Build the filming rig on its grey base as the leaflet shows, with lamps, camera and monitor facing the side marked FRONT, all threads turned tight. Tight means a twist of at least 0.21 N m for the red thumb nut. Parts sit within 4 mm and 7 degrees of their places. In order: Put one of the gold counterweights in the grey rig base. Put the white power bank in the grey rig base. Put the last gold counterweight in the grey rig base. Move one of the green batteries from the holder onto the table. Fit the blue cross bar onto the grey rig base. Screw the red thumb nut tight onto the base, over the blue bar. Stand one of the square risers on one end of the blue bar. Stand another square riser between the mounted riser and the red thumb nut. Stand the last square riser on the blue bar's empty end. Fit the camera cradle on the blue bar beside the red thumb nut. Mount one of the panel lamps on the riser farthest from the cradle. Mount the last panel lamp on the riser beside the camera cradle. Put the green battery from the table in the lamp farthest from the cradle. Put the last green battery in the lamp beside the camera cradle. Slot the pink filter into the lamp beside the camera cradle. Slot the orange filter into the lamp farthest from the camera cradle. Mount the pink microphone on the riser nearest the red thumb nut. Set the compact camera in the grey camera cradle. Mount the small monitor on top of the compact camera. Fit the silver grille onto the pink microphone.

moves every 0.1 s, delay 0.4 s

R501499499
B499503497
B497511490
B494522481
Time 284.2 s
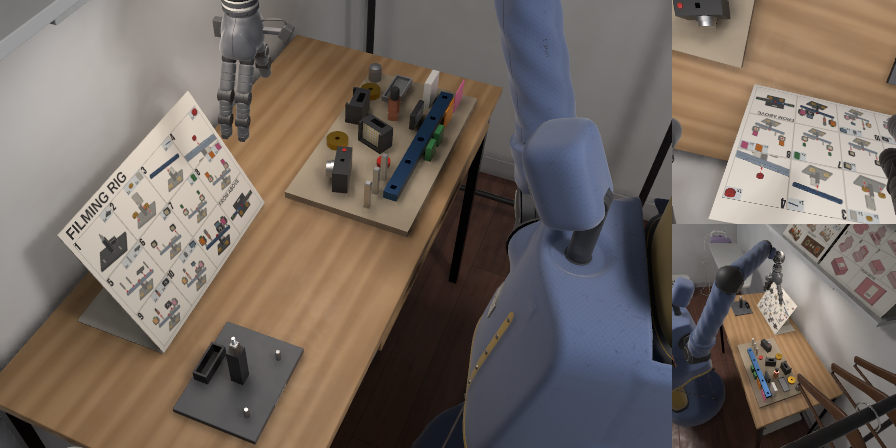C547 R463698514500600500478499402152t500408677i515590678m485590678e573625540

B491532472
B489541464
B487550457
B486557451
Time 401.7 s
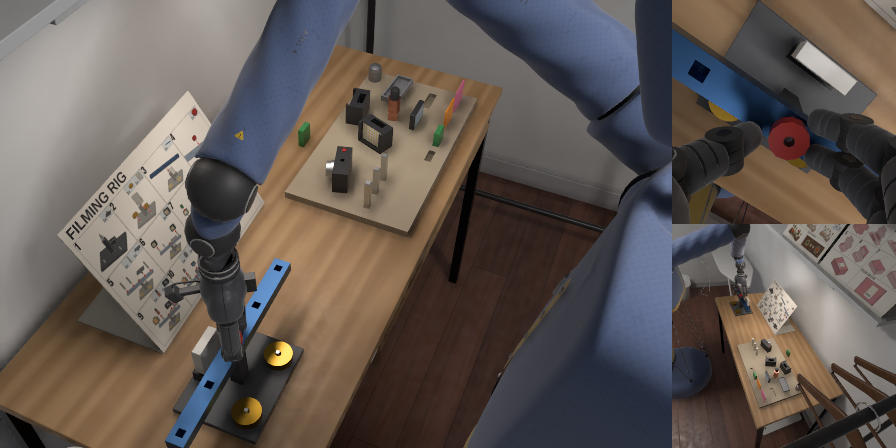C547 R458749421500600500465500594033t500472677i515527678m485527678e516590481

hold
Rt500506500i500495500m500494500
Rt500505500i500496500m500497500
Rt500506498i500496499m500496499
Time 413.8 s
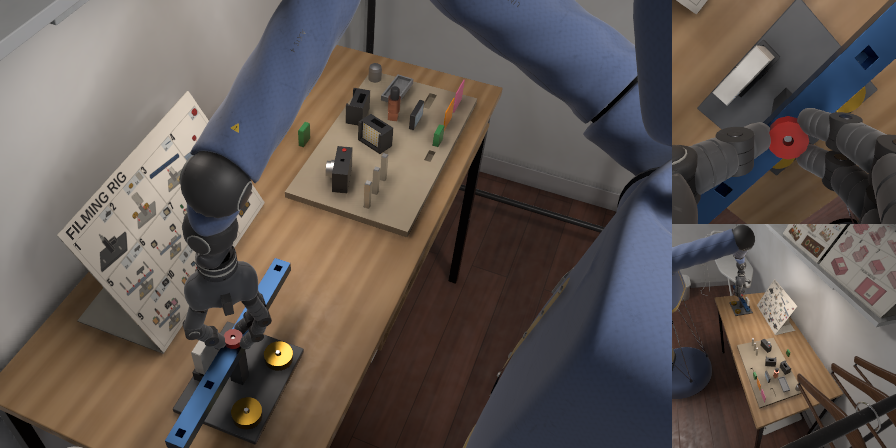C547 R457749422500600500599500514018t500480676i515519678m485521678e516607495

R501498497500549500500
R501498497500549500500e500517507
R500497497500548500500
R500497496500547500500
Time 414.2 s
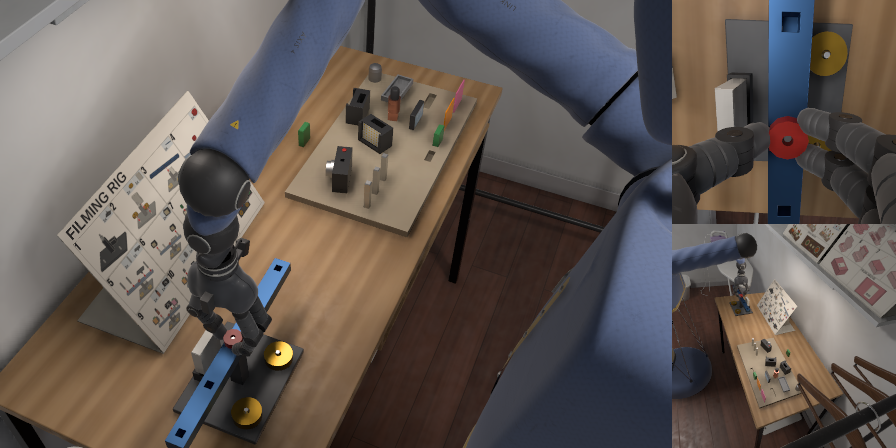C547 R458749422500600500582500443018t500479676i515519678m485521678e516615500

R500498496500547500500e500516506
R500498496500547500500e500514505
R500497496500547500500e500515505
R500497496500547500500e500515505
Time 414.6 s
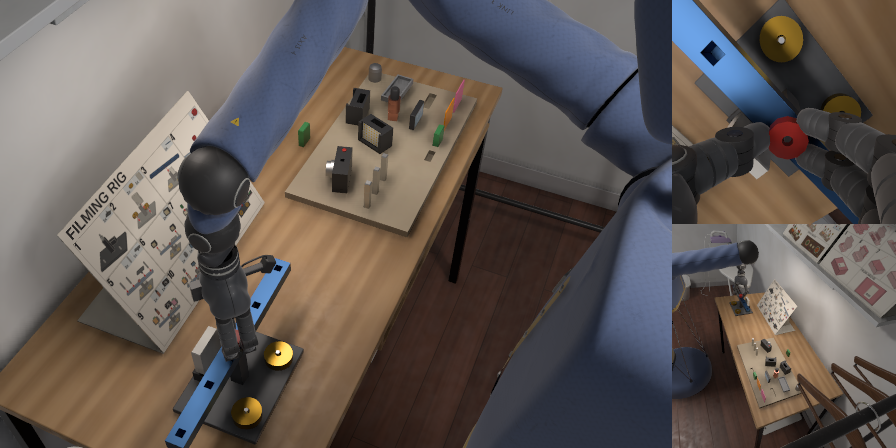C547 R458749423500600500522500402018t500479676i515519678m485521678e517623504

R500497496500547500500e500515505
R499497496500547500500e499515503
R499497497500546500500e500515504
R499497496500547501500
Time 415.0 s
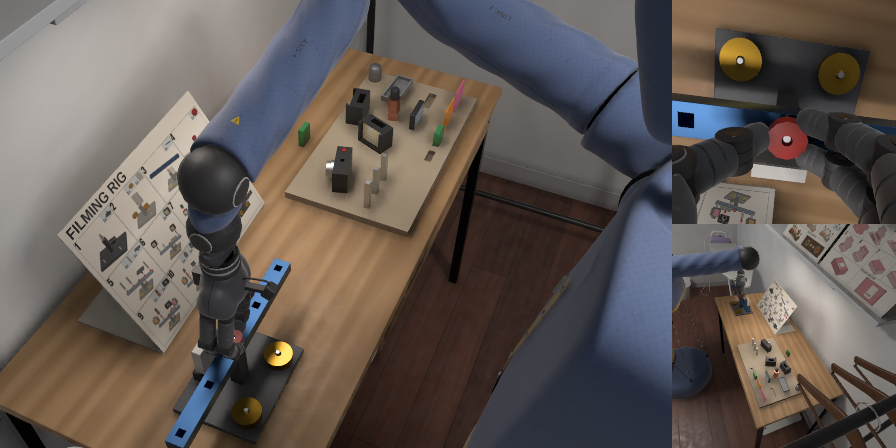C547 R459750422500600500452500412018t500479676i515519677m485520678e517628506

R499497497500543501500
R499497497500525500500
hold
hold
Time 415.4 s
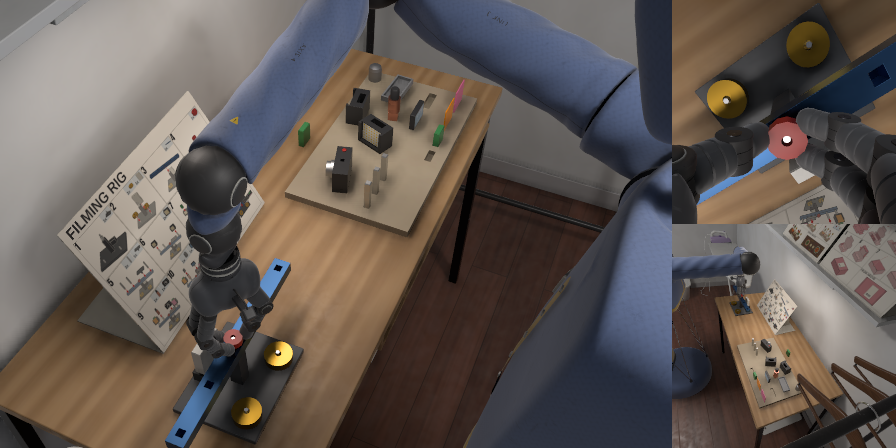C547 R459750422500600500406500465018t500479676i515519677m485520678e517635507

R500499499500500500500
hold
hold
hold
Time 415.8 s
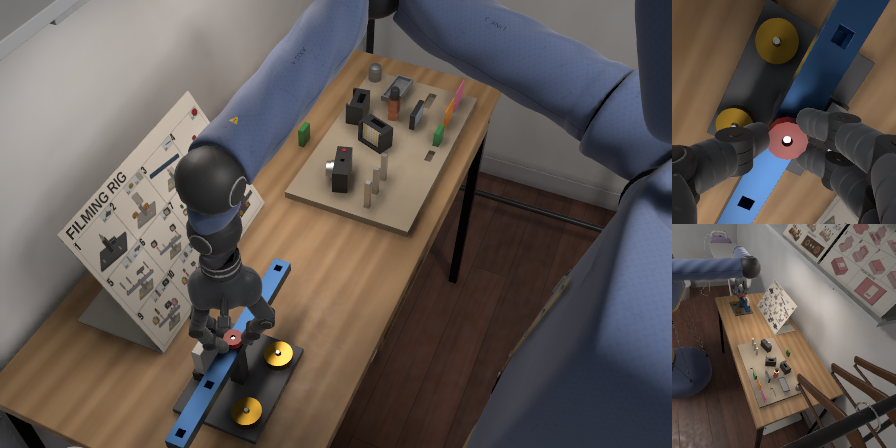C547 R459750422500600500400500497018t500479676i515519678m485520678e517637508

hold
Rt500511496i500493498m500492498
Rt500501500i500499500m500499500
Rt500499500i500501500m500501500
Rt500498500i500503500m500503500
Rt500497500i500504500m500504500
Rt500495500i500506500m500505500
Rt500495500i500505500m500504500
R501499498t500497500
Rm500501500
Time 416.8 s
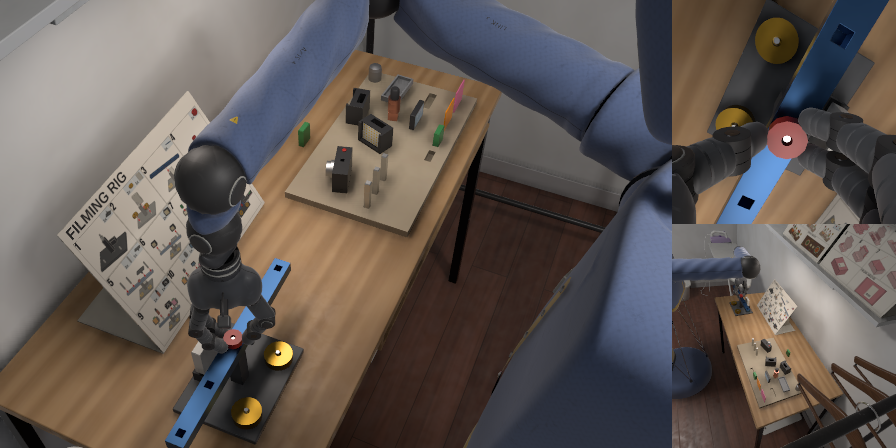C547 R459750422500600500400500496024t500476677i515522678m485523678e517637508

hold
R500499499500491500500
R499498499500473500500
R499497498500460500500
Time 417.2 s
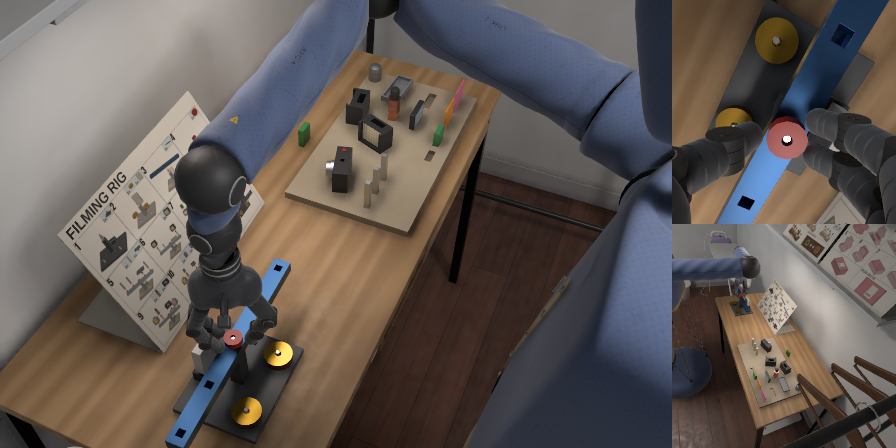C547 R459750422500600500400500496033t500472677i515527678m485527678e517637508

R499498498500455500500e500487497
R499499499500454500500
R499498500500453500500
R500499500500453500500e500487496
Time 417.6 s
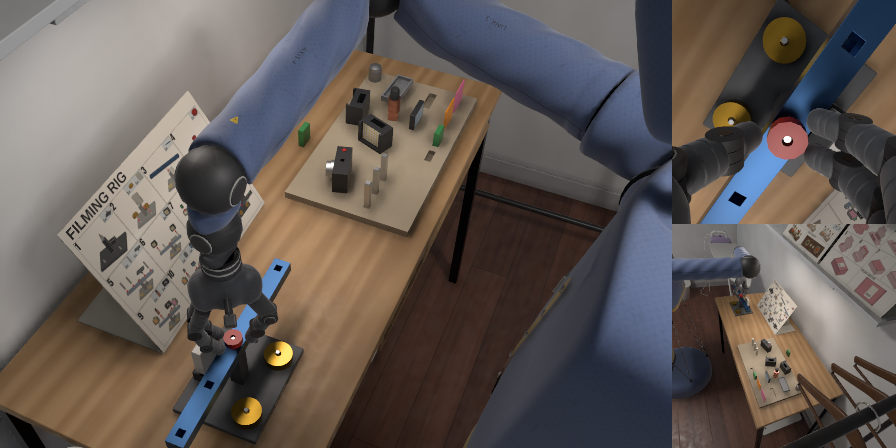C547 R459749422500600500405500470033t500472677i515527678m485527678e517635507

R500499499500453500500
R499498499500453500500
R499499498500454500500e500487496
R500499499500454500500
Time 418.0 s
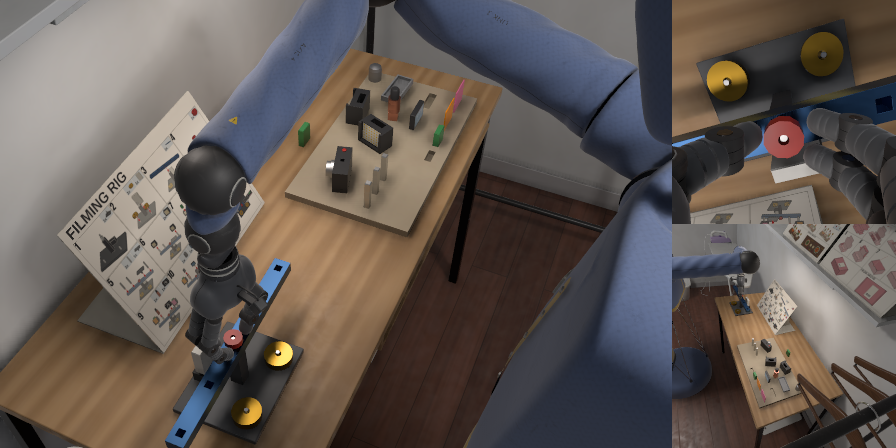C547 R458749422500600500456500410033t500472677i515527678m485527678e517629505

R500499498500453500500e500485494
R500499498500452500500
R499498498500451500500e500485493
R499499498500451500500
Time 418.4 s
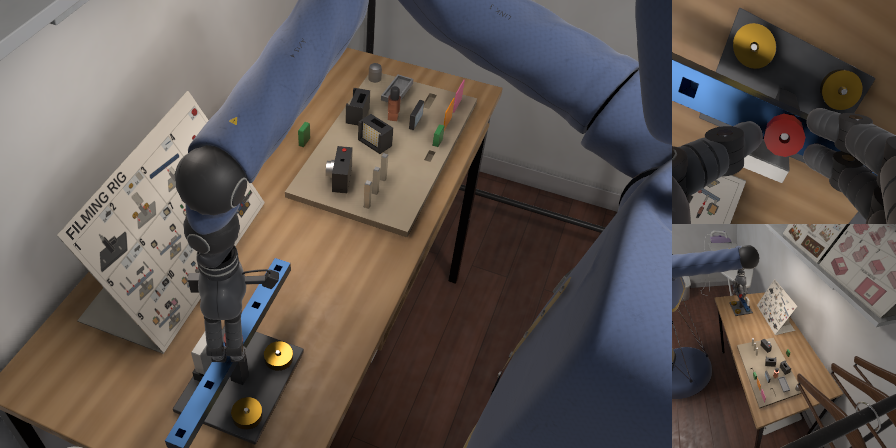C547 R458749422500600500517500401033t500472677i515527678m485527678e516622503

R499499498500451500500e499486492
R501499498499451500500e500484492
R500499498499451500500
R501499498500452500500
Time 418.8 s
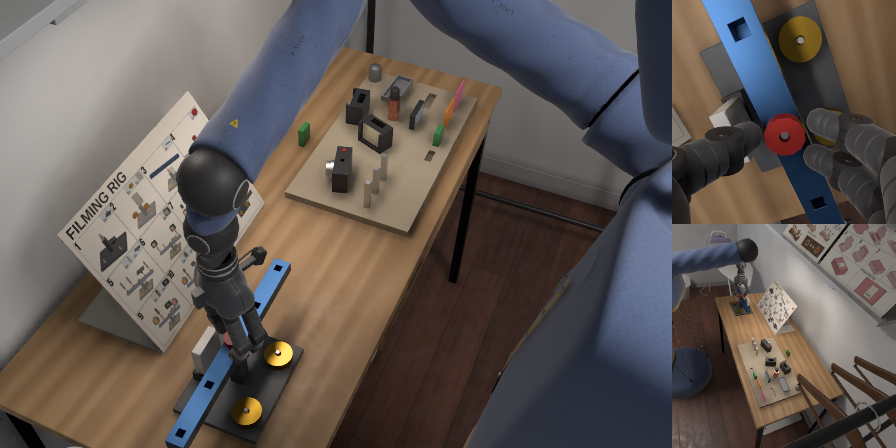C547 R458749422500600500579500439033t500472677i515527678m485527678e516615499

R501499498500452500500e500484489
R501499498500451500500
R501498498500451500500
R500498498499451500500e500484488
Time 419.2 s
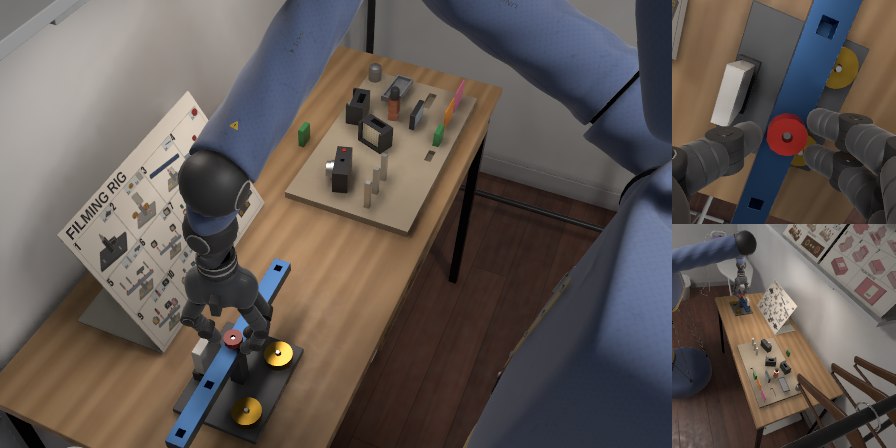C547 R458749421500600500600500509033t500472677i515527678m485527678e516608495

R501499498499451500500
R501499498500451500500
R501499499500451500500e499485485
R501499499499452500500
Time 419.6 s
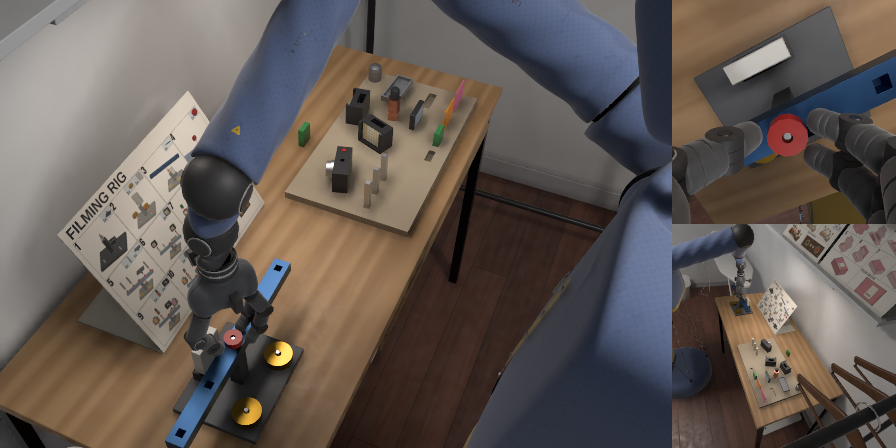C547 R458749421500600500566500575033t500472677i515527678m485527678e516599489

R501499499499451500500e500484485
R502499499500451500500
R501498499500451500500
R501499499500461500500
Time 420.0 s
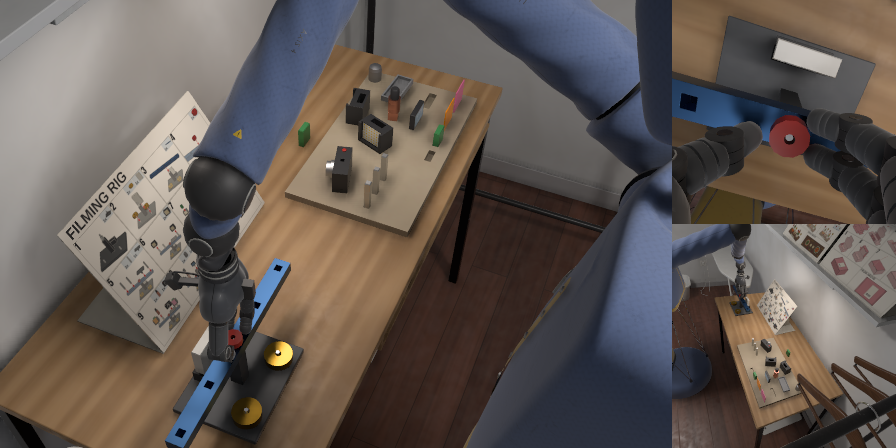C547 R458749421500600500488500599033t500472677i515527678m485527678e516592482

R500499499500481500500
R500499499500495500500
hold
Rt500508500i500492500m500492500
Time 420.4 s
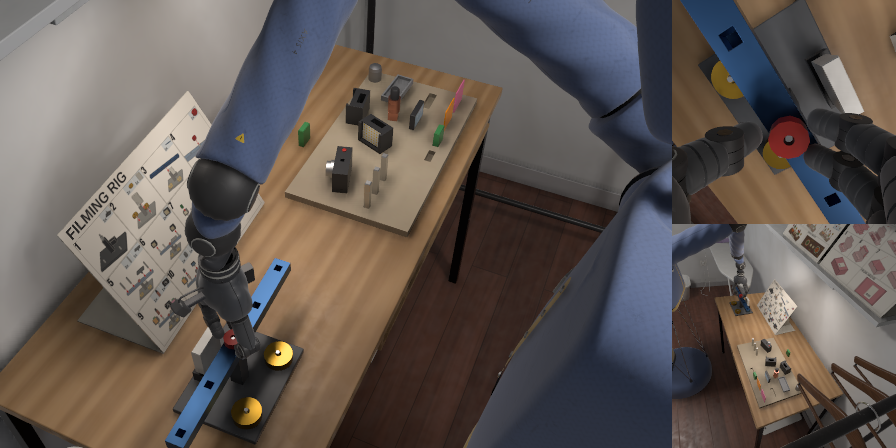C547 R459749421500600500427500569033t500472677i515527678m485527678e516585475

Rt500502499i500499499m500498499
Rt500508497i500494498m500493498
Rt500513495i500490497m500489496
Rt500518493i500486496m500485495
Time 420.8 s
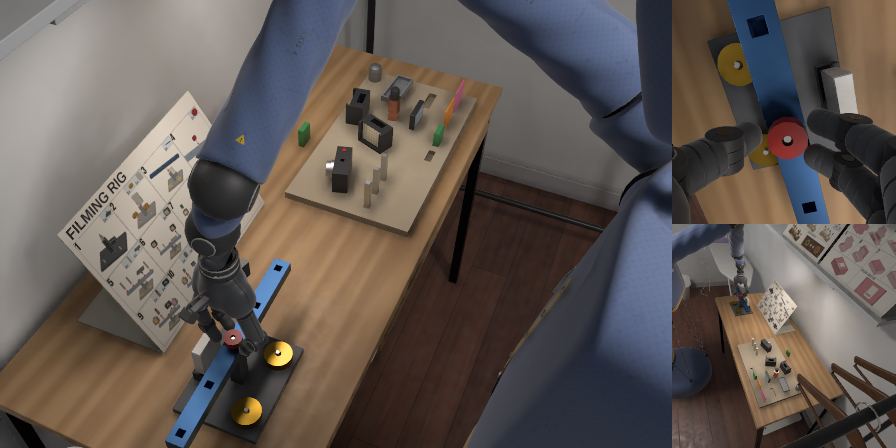C547 R458749421500600500424500565033t500472677i515527678m485527678e516585474

Rt500511497i500492498m500489497
Rt500510497
hold
hold
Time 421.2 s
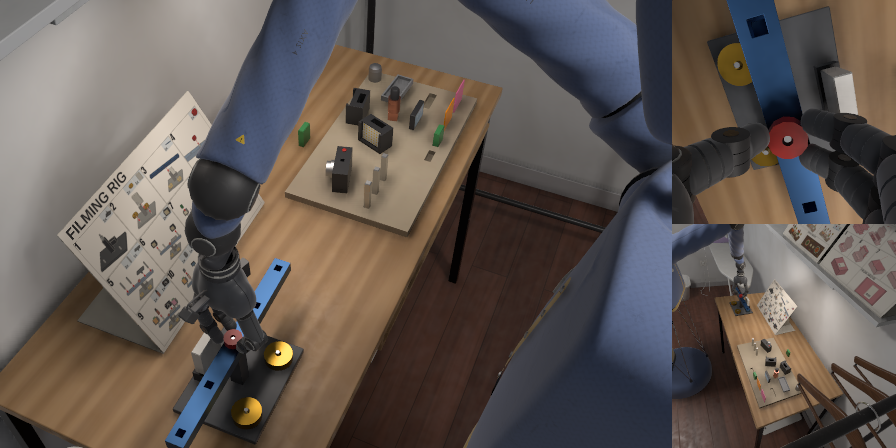C547 R458749421500600500424500565019t500479675i515520677m485522677e516585475

R500499498500521500500
R500499498500541500500e500515516
R500499498500548500500t500511496
R500499498500549500500t500513495i500490497m500487496
R500499498500549500500t500515494i500488496m500486495e499518517
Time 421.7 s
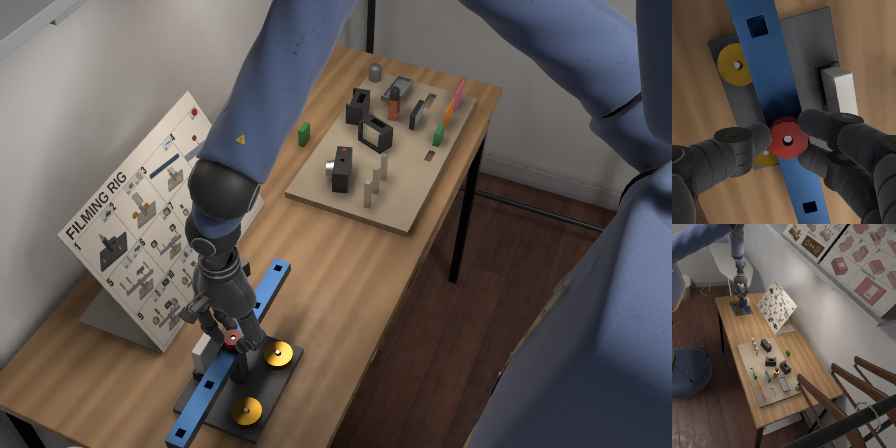C547 R458749421500600500440500580019t500479675i515520677m485522678e516586476

R500499499501549500500
R500499498501549500500
R500499498500549500500
R500499499500549500500e500519515
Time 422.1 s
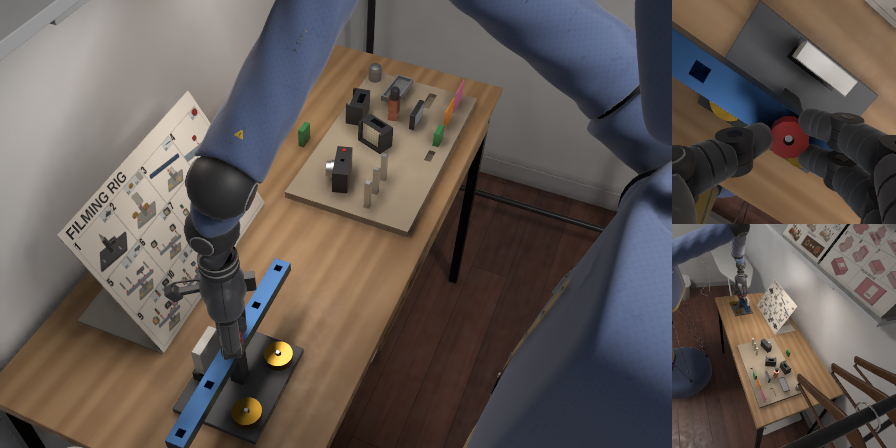C547 R458749421500600499501501600019t500480675i515520677m485522678e516593484

R500499499500549500500
R500499498501548500500
R501499498501549500500
R501499498500549500500e500518511
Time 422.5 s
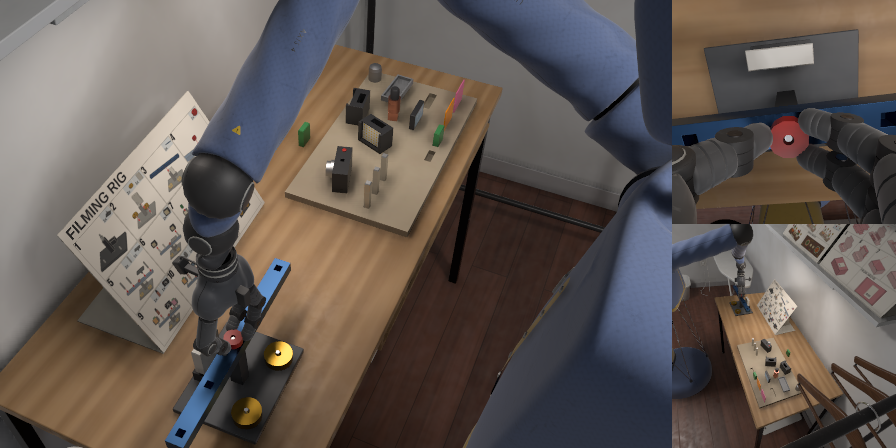C547 R457749421500600500569500573018t500480675i515520677m485521677e516601491

R501498498500549500500
R501498498500549500500
R501499498500548500500e500519510
R501499497500548499500
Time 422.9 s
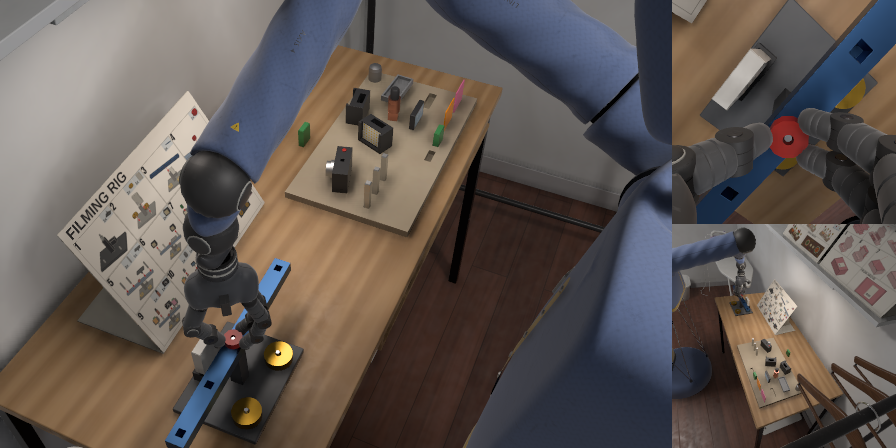C547 R457749422500600500600500497018t500480675i515520677m485521677e516609496

R501498497500549499500
R501498497500549500500e500517508
R501498497500549500500
R501498497500546500500
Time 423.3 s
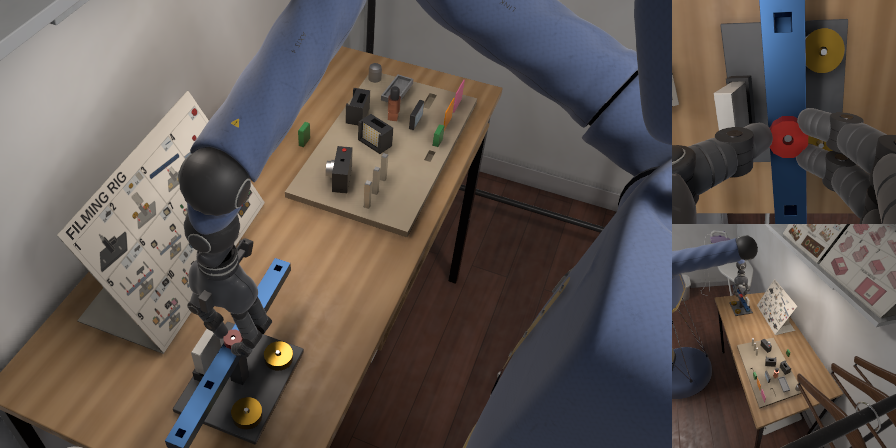C547 R458749422500600500572500430018t500479675i515519677m485520677e517616500

R500498497500535500500
R500498497500524500500e499506500
R500498496500518500500e500492497
R500498496500517500500e499486493
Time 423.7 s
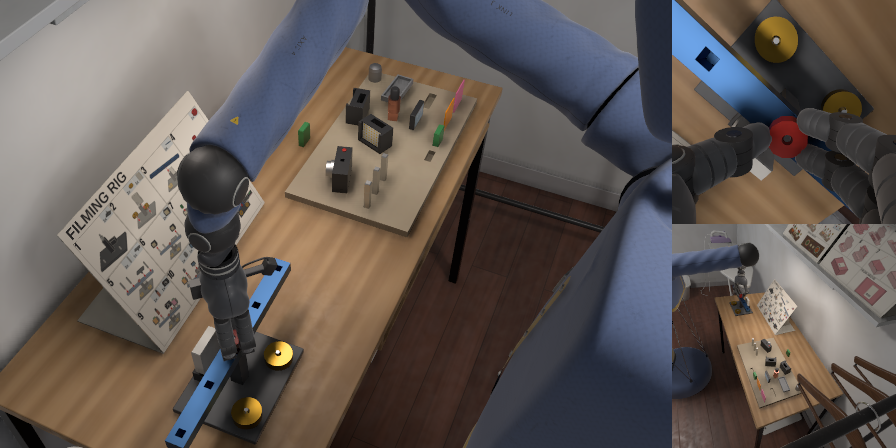C547 R458749423500600500509500400018t500479676i515519677m485520677e517624504

R500498497500517500500e499494496
R499498497500516500500
R499498497500510500500
Rt500517493i500490496m500489496
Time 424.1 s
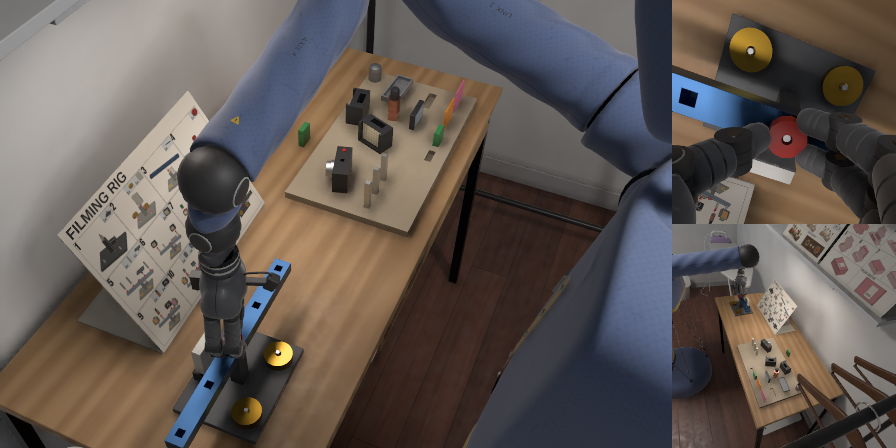C547 R459749422500600500480500402018t500479676i515519677m485520677e517622503

hold
hold
R499498497500506500500
R500498497500513501500
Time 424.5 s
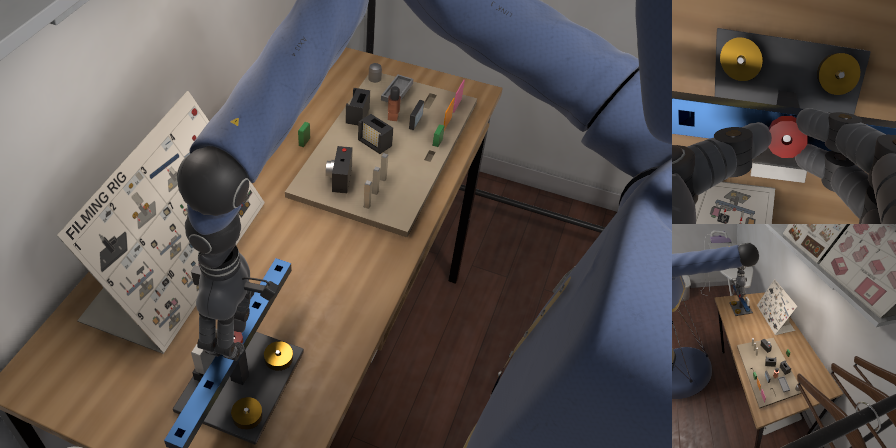C547 R459749422501600500469501405018t500479676i515519677m485520677e517622503

R500498497500515501500
R499498497500515500500e501503503
R499498497500515500500
R499498497500516500500
R499498497500516500500
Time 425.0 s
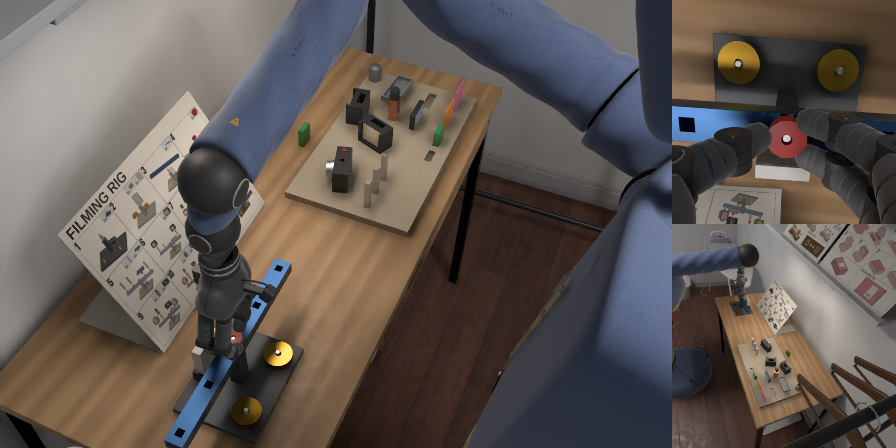C547 R459749422500600500457500410018t500479676i515519677m485520677e517624504

R499498497500515500500e501495500
R499498497500516501500e501485496
R499498497500515501500
R499498497500509500500e501498501
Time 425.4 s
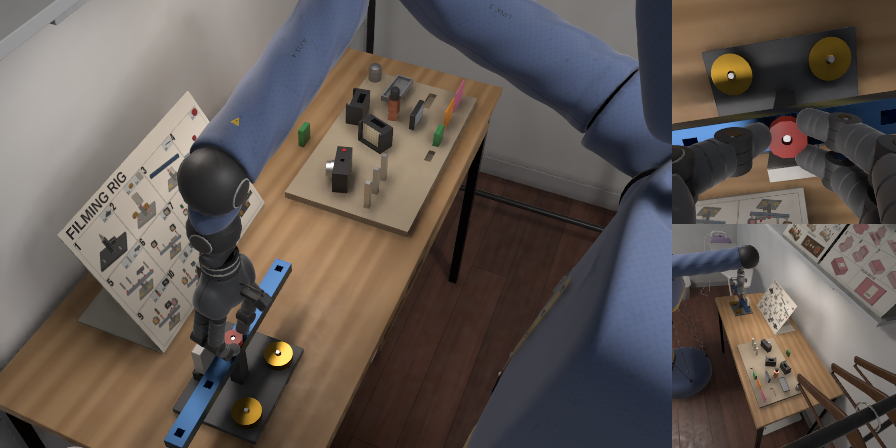C547 R459749422501600500435501424018t500479676i515518677m485520677e517626504

hold
hold
R500499499500500500500
hold
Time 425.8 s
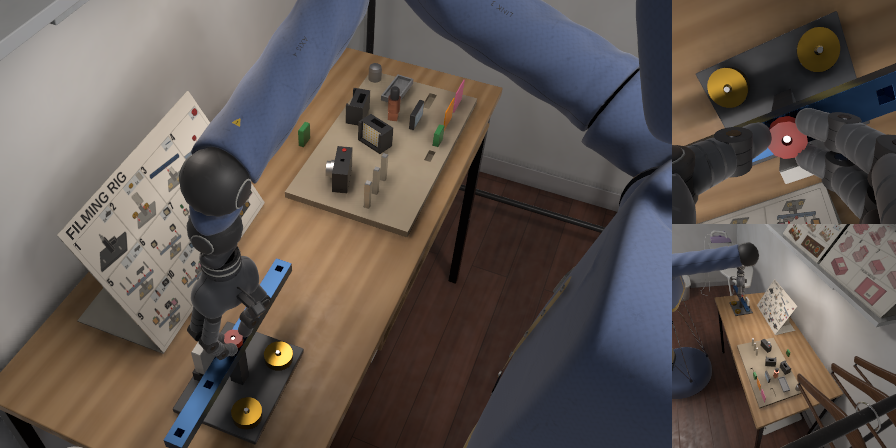C547 R459749422500600500422500437018t500479676i515518677m485521677e517622503

hold
hold
R500499499500500500500
hold
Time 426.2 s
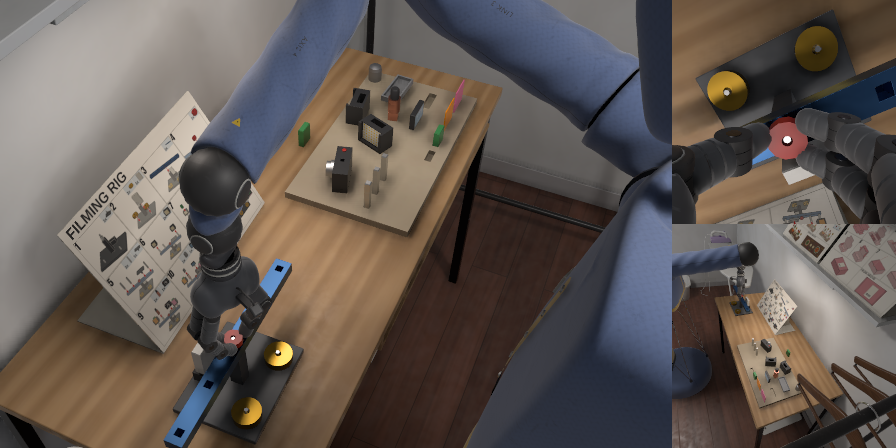C547 R459749422500600500422500437018t500479675i515518677m485521677e517622503

hold
hold
Rt500515494i500491497
Rt500508497i500496498m500494498
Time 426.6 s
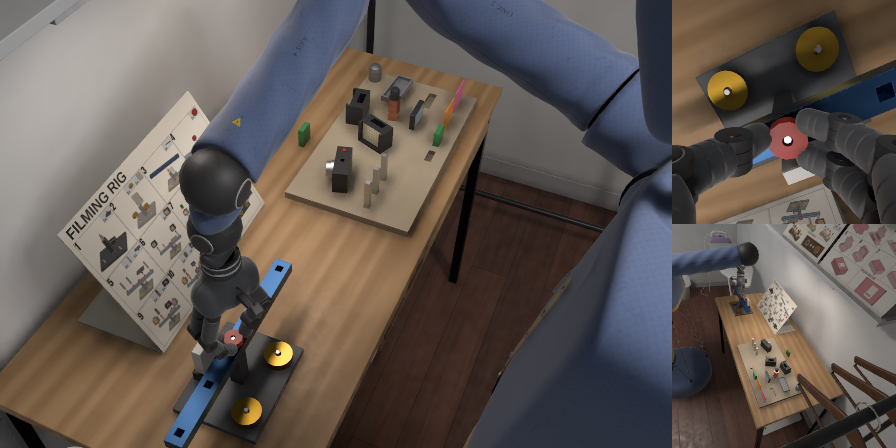C547 R459749422500600500423500436018t500479675i515518677m485521677e517622503

Rt500499500i500501500m500500501
Rt500498500i500502500m500502500
Rt500497500i500503500m500503500
Rt500497500i500503500m500504500
Rt500495500i500506500m500505500
Ri500507501
Rt500496501i500507501
Ri500503501
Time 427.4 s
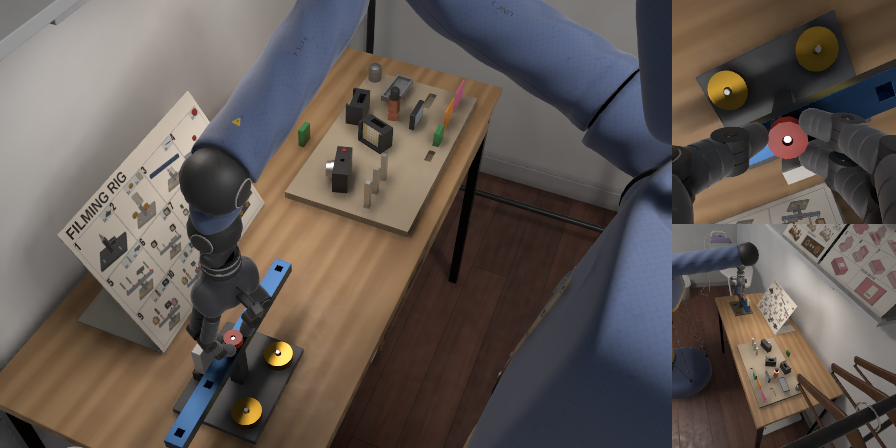C547 R459749422500600500423500437025t500476676i515522677m485524678e517622503

hold
hold
R500492498500501500500t500505500i500495500m500496500
R500484499500502500500i500490500m500490500
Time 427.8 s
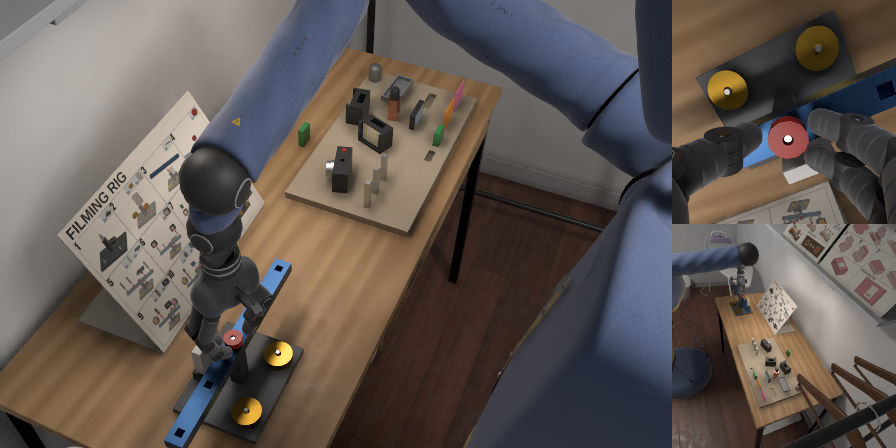C547 R459749422500600500422500437035t500470677i515529678m485528678e517622503

R506479511t500505500i500495500m500495500
R514480525t500505500i500495500m500496500
R520487537t500505500i500497500m500497500e532491531
R524495543499501500500t500504499i500496499m500496499e537495535
R524500545t500502500i500498500m500498500e539501537
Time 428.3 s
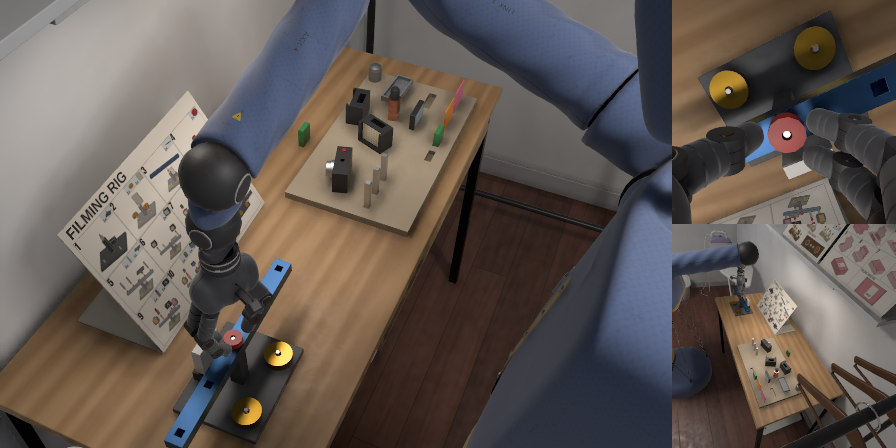C547 R460744424500600500421500438024t500475677i515522678m485522678e520618505

R524502545499501500500t500506498i500496499m500497499e540504535
R524503543499502500500t500499500i500501500m500501500e541503532
R524503543t500499501i500501501m500500501
R524502544500502500500i500501501
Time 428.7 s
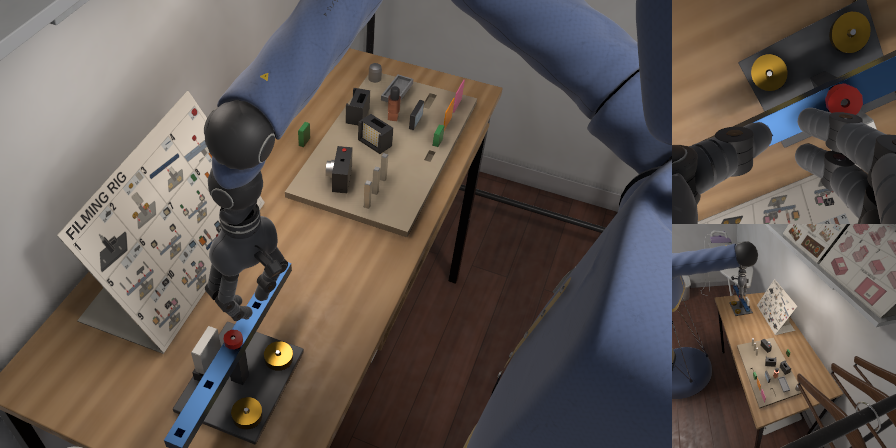C547 R468741440500600499421499439017t500480676i515519678m485519677e536615520

R524502545499502500500
R525503545499502500500e547505526
R524503544e544505522
R523502544500502500500e545505520
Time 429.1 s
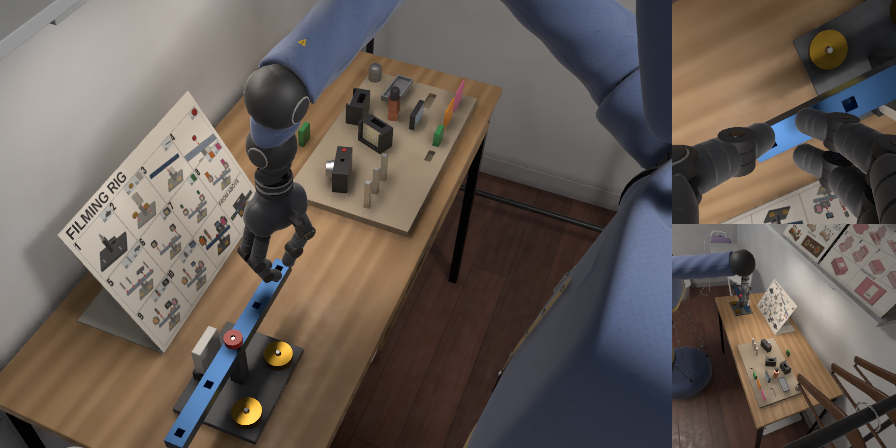C547 R479742460499600497420498441016t500480676i515519678m485519678e555617534

R524503544499502500500e547506519
R524502544499502500500e547507517
R524503544e545508515
R524503544500502500500e545508513
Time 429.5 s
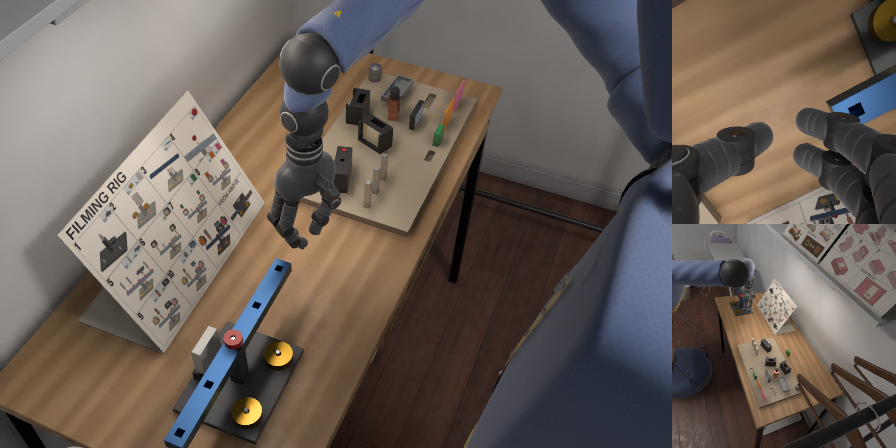C547 R491744483498600496418496444016t500480677i515518678m485519678e575619544

R524502544500502500500e544508511
R524502544500502501500e544508509
R524502544e542508507
R524503544499501500500e538508505
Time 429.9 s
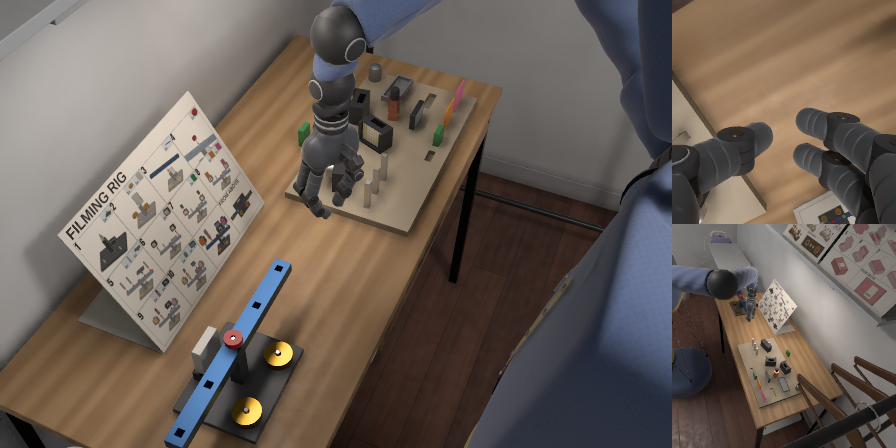C547 R500746501498600494416495445016t500480677i515518678m485519678e596622551

R524503544499502500500e537509504
R524503544e535508503
R523503544501501500500e531509502
R522504542e526508501
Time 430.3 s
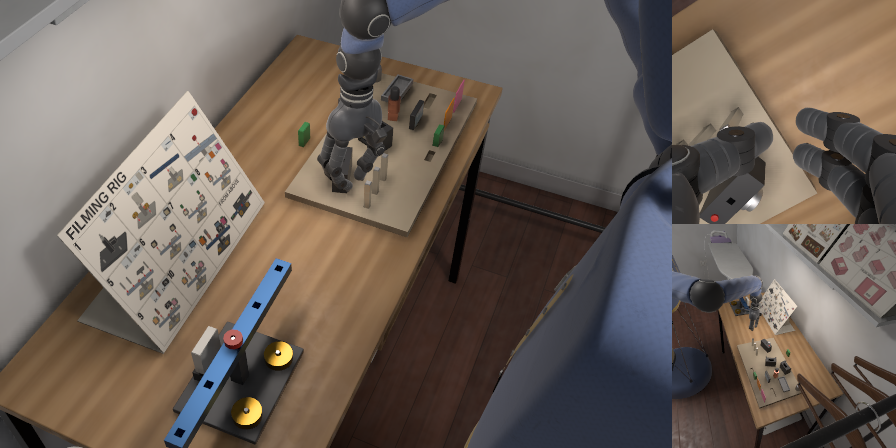C547 R511748522496600493415493447016t500480677i515518678m485519678e615625554

R521506537500501500500e520506500
R514507526e513505500
R508506514e506508501
R503503504e501505501
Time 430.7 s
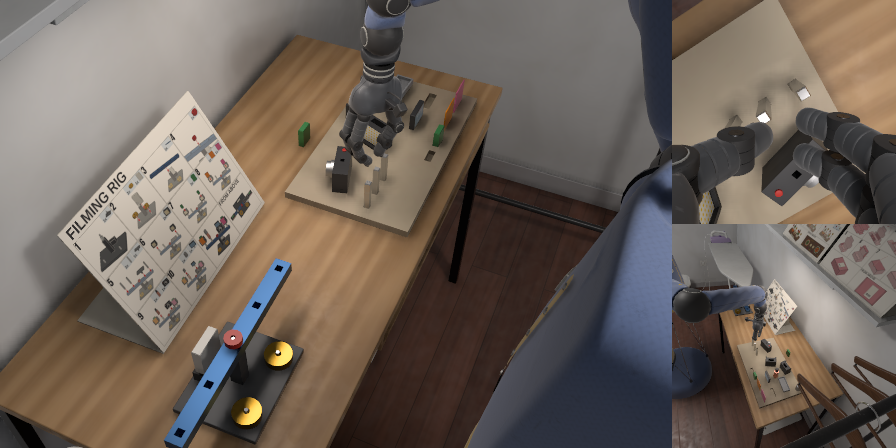C547 R523750544496600491414492449016t500480677i515518678m485519678e629628555

Re499501500
hold
hold
hold
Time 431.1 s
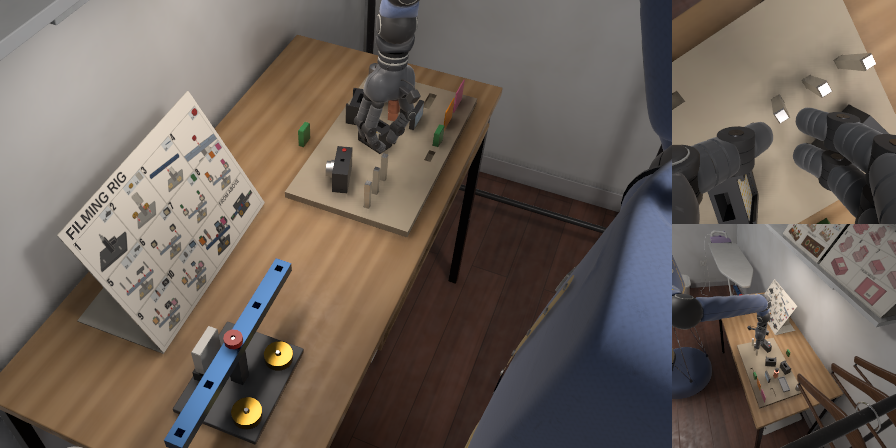C547 R527753552496599491414492450016t500480677i515518678m485519678e633630555

hold
R500503499
R500509498
R499517497
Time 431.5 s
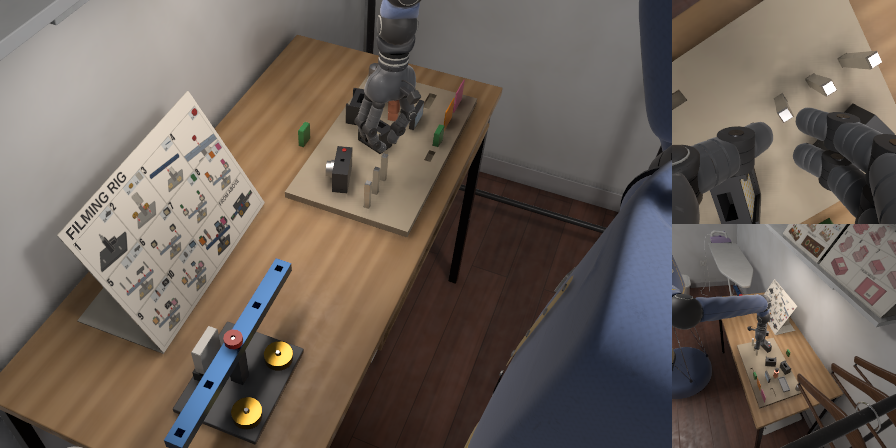C547 R528753552496600491414492450016t500480677i515518678m485519678e633629555

R499522497
R499518497
R500511497
R500504498
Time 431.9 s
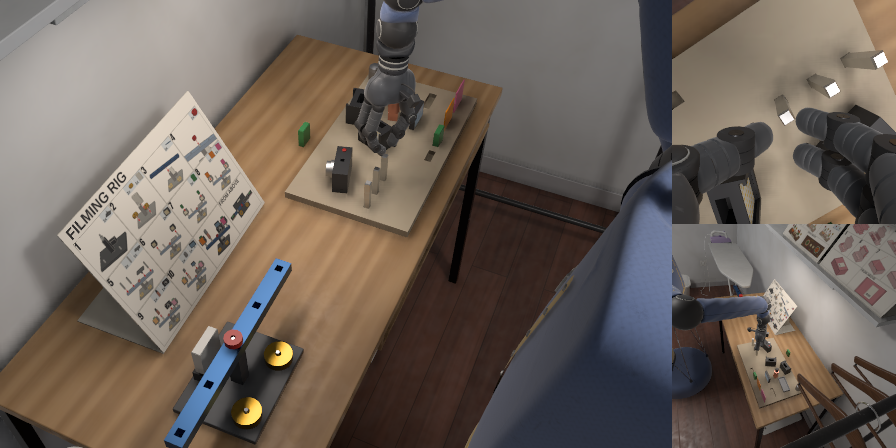C547 R527759552496600491414492450016t500480677i515518678m485519678e632632555

R500500498
hold
Rt500505500i500495500m500495500
Rt500506500i500494500m500494500
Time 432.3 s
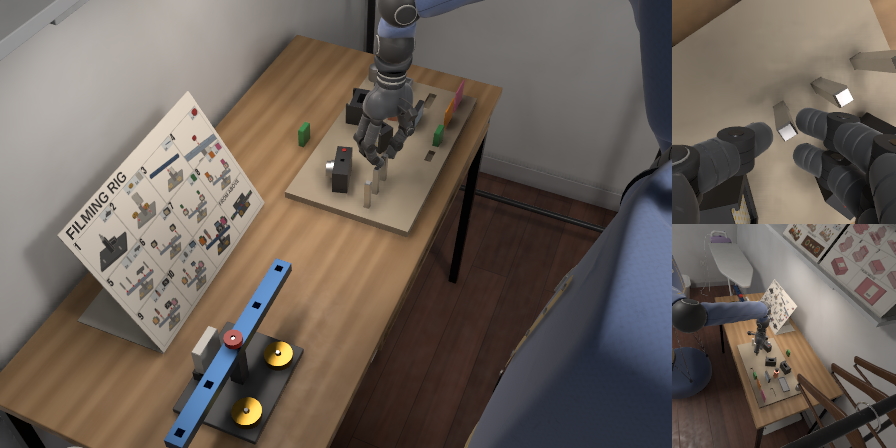C547 R527764552496600491414492450016t500480677i515518678m485519678e631635556

Rt500506500i500494500m500494500
Rt500506500i500494500m500494500
Rt500501499i500499499m500494499
Rt500502499i500497499m500499499
Rt500505498i500494498m500498499
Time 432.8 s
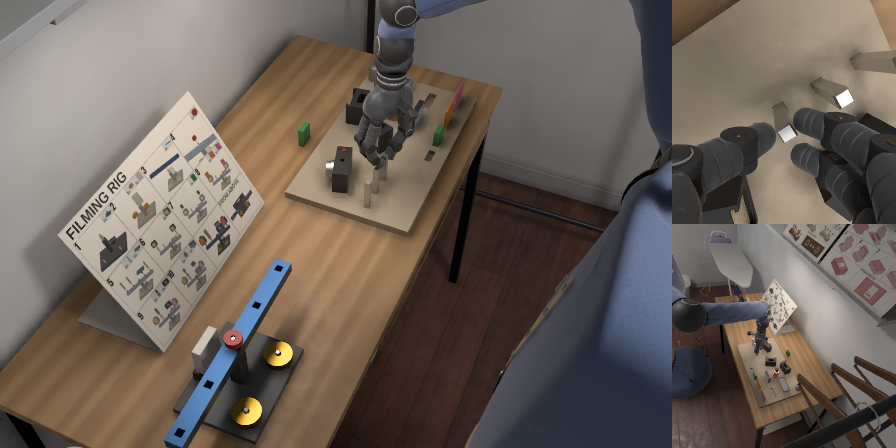C547 R527764552496600491414492450008t500484677i515514679m485514678e631635556

Rt500509496i500492497m500496498
Rt500511495i500490496m500494497
Rt500510496m500495498
Ri500489496
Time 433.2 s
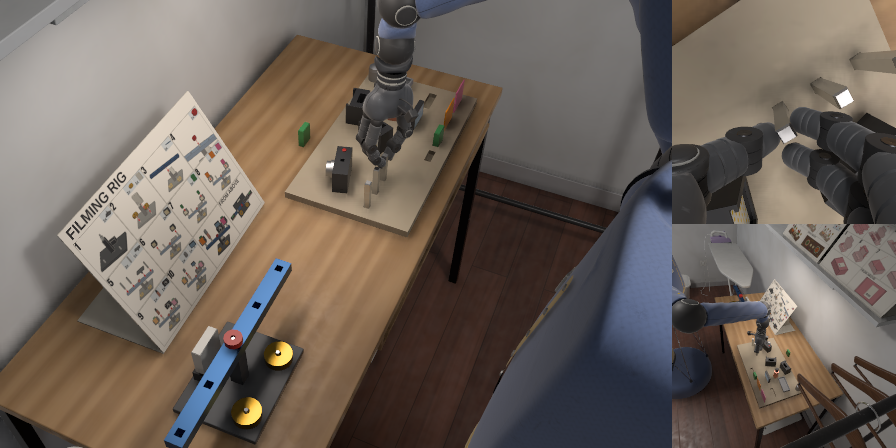C547 R527764552496600491414492450004t500486677i515514679m485510678e631635556

Rt500508497
hold
hold
hold
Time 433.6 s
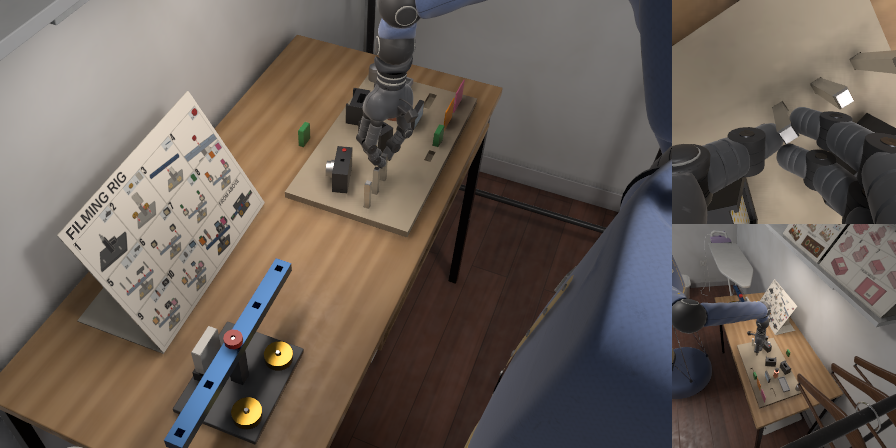C547 R527764552496600491414492450000t500488676i515514679m485504675e631635556

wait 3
R500492498
R500486498
R500479499e502492499
R500472499500500499500e502487498
R499460496e504484497
R496452491e503481496
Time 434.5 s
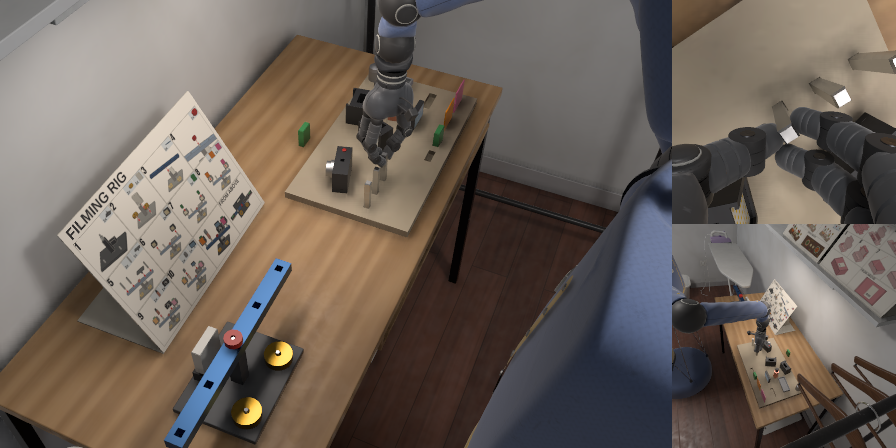C547 R527762551496600491414492450000t500488676i515514679m485504675e631634556

R491451481e497480496
R486457471e489481496
R481468461500499499500e481484497
R477479455e474488498
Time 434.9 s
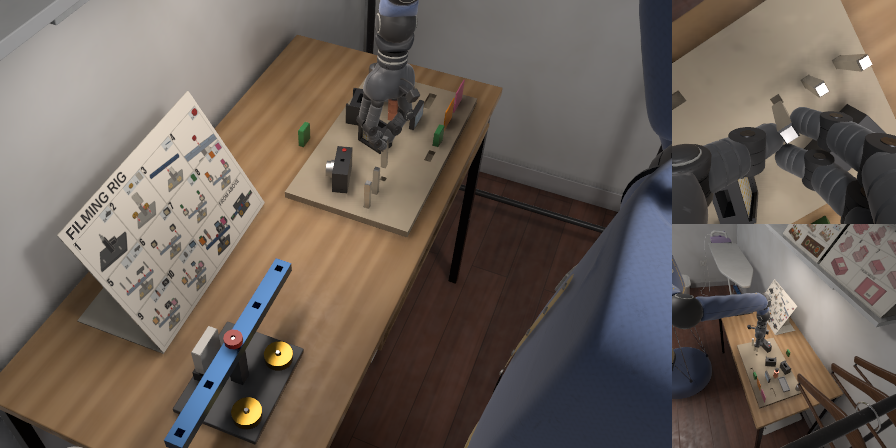C547 R526743549496600492414492450000t500488676i515514679m485504675e633626554

R475488451e469490498
R476494450e468494498
R476496450e467496498
R476496451t500507497i500488495e466496497
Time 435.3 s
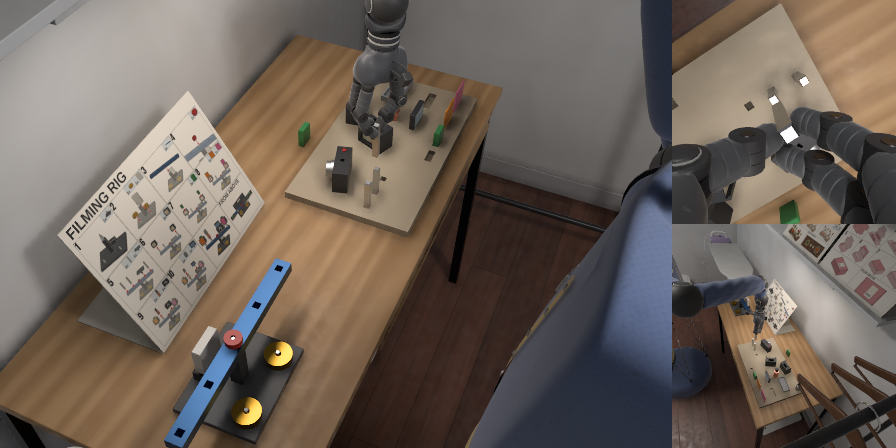C547 R518732534496600492414493449000t500488676i515514679m485504675e626619553

R475495450e463495495
R475495450e463496494
R475495450499499501500e462497492
R476496450e461497491
